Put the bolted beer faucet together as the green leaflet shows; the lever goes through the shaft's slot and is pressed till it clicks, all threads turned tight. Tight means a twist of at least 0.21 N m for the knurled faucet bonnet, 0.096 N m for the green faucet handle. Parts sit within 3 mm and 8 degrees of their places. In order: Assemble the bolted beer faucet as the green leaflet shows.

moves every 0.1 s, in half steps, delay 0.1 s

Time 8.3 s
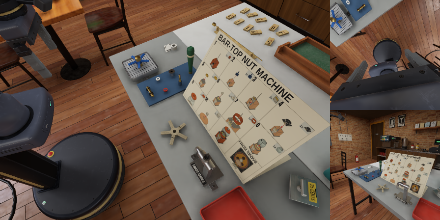C555 R417571347501600500523500403110e333505344

hold
B503499500
B511495499
B523490498
B534484498
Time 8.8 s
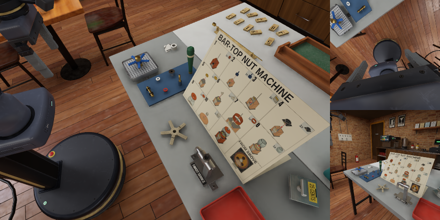C555 R422571346501600500523500403110e338505343

B543480497
B551477497
B555476496
B557475496
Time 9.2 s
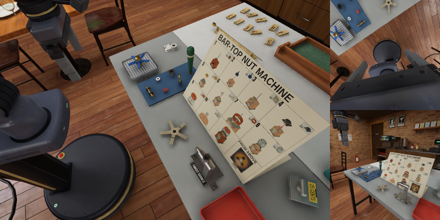C555 R445571341501600500522500402110e361505339

B558474496
B556474496
B553476496
B546479497
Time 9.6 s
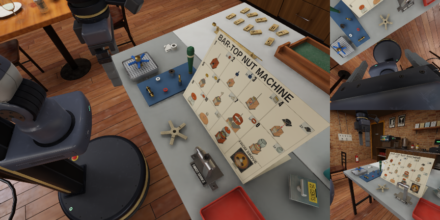C555 R471571334501600500521500402110e387505333

B537484498
B527488498
R496498501 B515493499
hold
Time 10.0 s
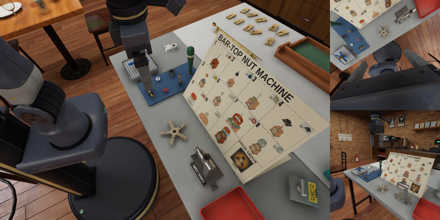C555 R485571331501600500520500402110e400505330

hold
hold
hold
hold
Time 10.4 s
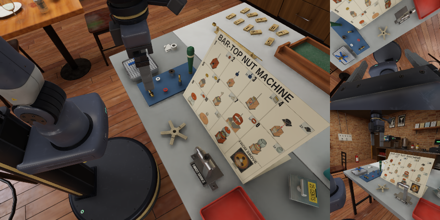C555 R484571331501600500520500402110e400505330

hold
R496516513502510502460
R492538528505524503460
R489564546507538505460
R485582561509550507460
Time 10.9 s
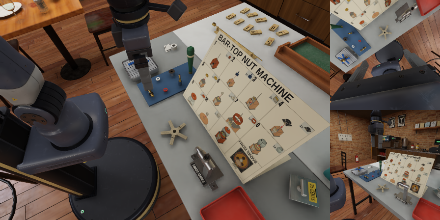C555 R483577335499600503508503400096e401505330

R482598576512560510460
R480608580512566512460
R479612584510568515462
R479610584511568517500
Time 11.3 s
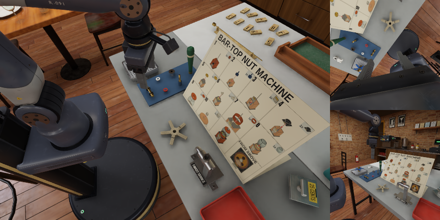C555 R479599352494599512463509408060e410505332

R481610584509568519500
R480610580509564519500
R483606572507558519500
R485598559504548515500
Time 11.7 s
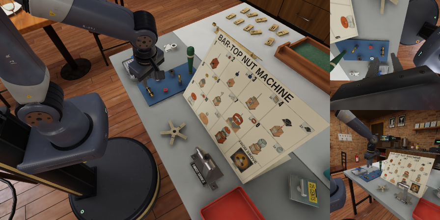C555 R475623369488597522423505436035e426509339

R490588540504534512500
R495574521503518506500
R497554509
R498532502502502500500
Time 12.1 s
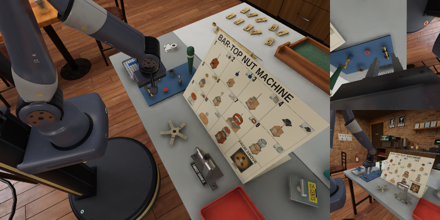C555 R473641377485595526411499454035e440515345

R500514498
R500506498
hold
hold
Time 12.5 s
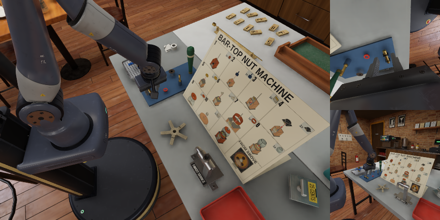C555 R473644377486595527411500455035e442516346

hold
hold
R500498498
hold
R500498498
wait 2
R498514498
R497530496
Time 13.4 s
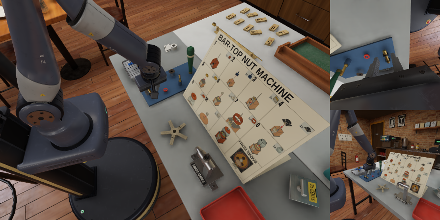C555 R473645377486595527411500455035e442517346

R498536498
R500536498
R500526498
R500514498
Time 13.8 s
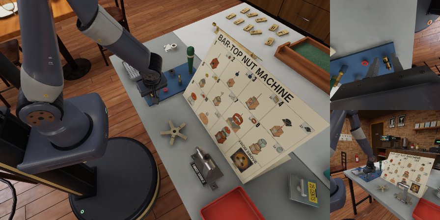C555 R473653377486595527411500455035e448521348

R498506498
hold
hold
R500500500500500500465
hold
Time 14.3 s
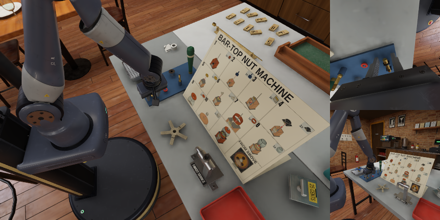C555 R473653377486595527411500455035e449521348

hold
hold
hold
hold
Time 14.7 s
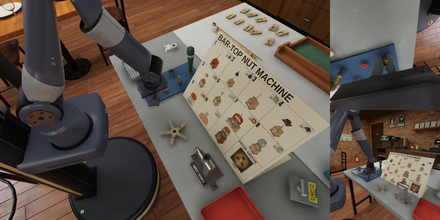C555 R473654377486595527411500455012e449521348

hold
hold
R500476498
R501452496
R507438481
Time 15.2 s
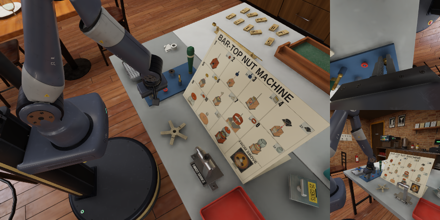C555 R473650377486595527411500455011e445518347

R518436463
R536448434
R551464409
R558472394
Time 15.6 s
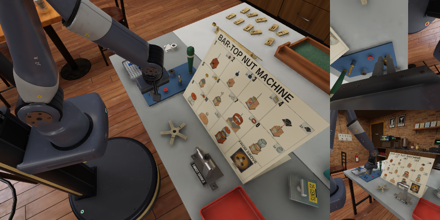C555 R479638366486595528411500455011e440514338

R560474389498498502500
R560472389
R561466387
R560462389500498500500
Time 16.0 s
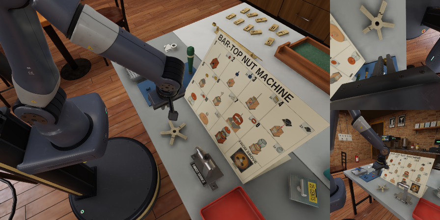C555 R492632343485595527411499454011e443516327

R560460391
R560460391
R560462391498498500500
R562464389
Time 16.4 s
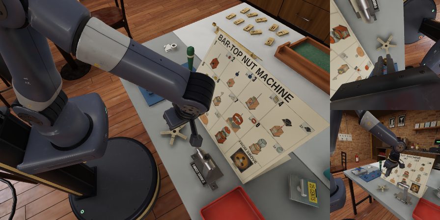C555 R506623319485595527411499454011e449520317

R560470389
R561478387500498500500
R562488389
R560502393
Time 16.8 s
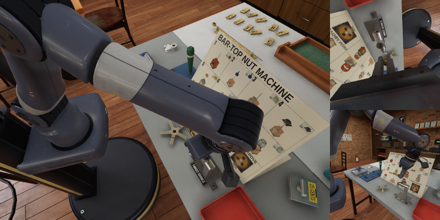C555 R519617295484595527412498452011e458530306

R554514403498500500500
R541528425
R526536449500500500500
R512532476500500500500
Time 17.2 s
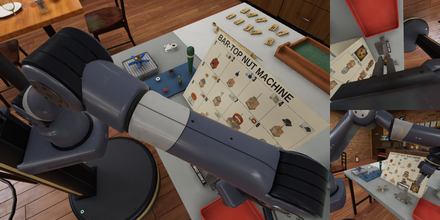C555 R530621276483595526412497452011e467545296

R503522491
R500512500
hold
hold
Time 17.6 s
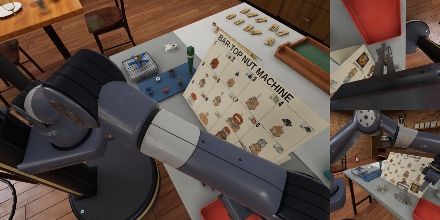C555 R531626274483595526412497452011e468547295

hold
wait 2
R496498503
hold
hold
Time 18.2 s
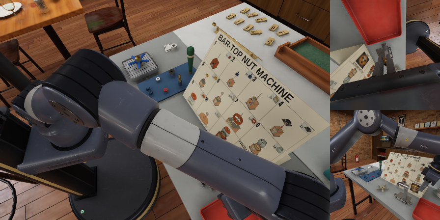C555 R531625274483595526412497452011e468547295

hold
R497514496497502505500
R497528492493502509500
R497528496495500509500
R494518503497500505500
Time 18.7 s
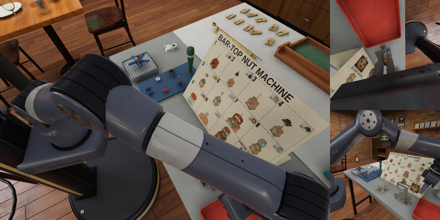C555 R531630273479595523412492453011e471550295

R495510505
hold
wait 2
R498498502
hold
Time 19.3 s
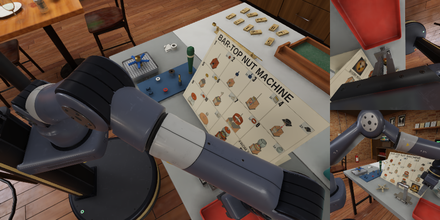C555 R530632274478595523412491453011e471550295

R499498506
R495498509
R494498511
R491498509
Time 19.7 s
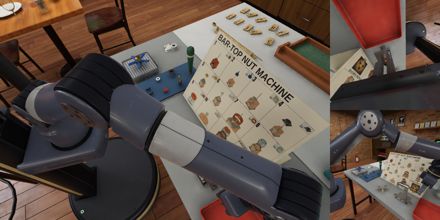C555 R530632276478595523412491453011e470549296

R493498509
R494498511
R494498511
R493498509
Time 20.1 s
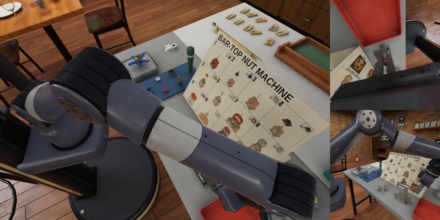C555 R529632278478595522412491453011e470547297

R491498509
R492500511502502500500
R493500509
R494498511
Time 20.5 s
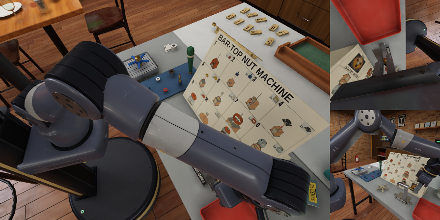C555 R528632279479595523412491454011e469545298

R490498514
R498498500500500500500
R505498491
hold
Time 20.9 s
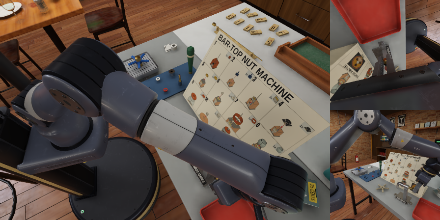C555 R528632279479595523412491454011e469545298

hold
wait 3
R497498505
R493498509502500500500
R492500511
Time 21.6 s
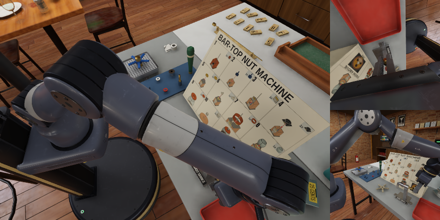C555 R528632280479595523412491454011e468545299

R491500509
R493500509
R494500511
R492500511
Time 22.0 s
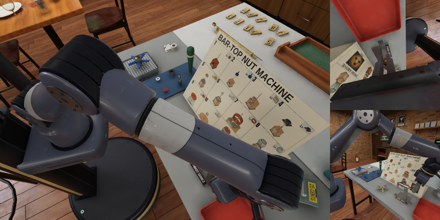C555 R526632282479595524412492454011e468543299

R492500511500500498500
R493500509
R492500511
R492500511
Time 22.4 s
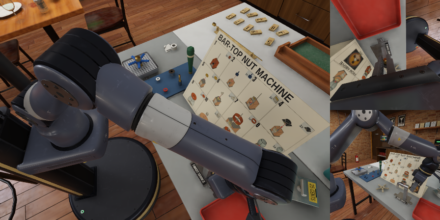C555 R525632284480595524411493454011e467541301

R491502509502500500500
hold
hold
R498500500500500500500
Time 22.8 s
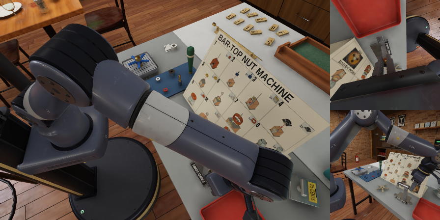C555 R525632285481595525411494454011e466540301

hold
hold
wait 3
R496500501500500502500
R496502501500500502524
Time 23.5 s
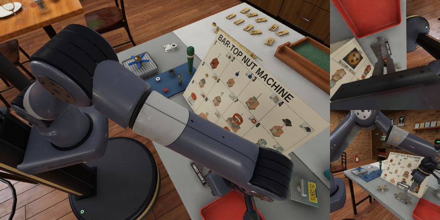C555 R525632285480595525411493454011e466541301

hold
hold
hold
hold
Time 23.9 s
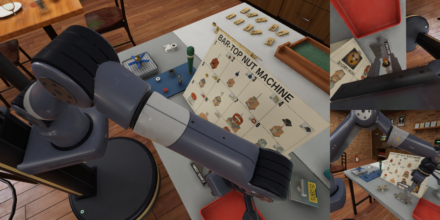C555 R524632285480595525411493454035e466541301

hold
hold
R501474494
R505450491500498500500
R504440499500496498500
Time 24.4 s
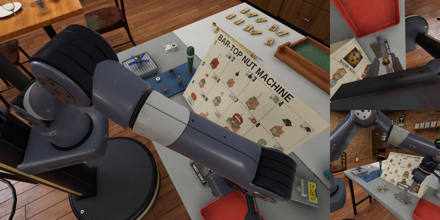C555 R525627284480595525412493454035e466540301

R501442516499492496500
R491456548499484494500
R482472582498476490500
R477490609500470488500
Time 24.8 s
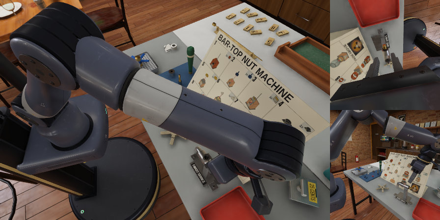C555 R524618294481596521417496444035e461532308

R471502626500466488500
R471510628498462486500
R473512628498458486500
R474514630498454486500
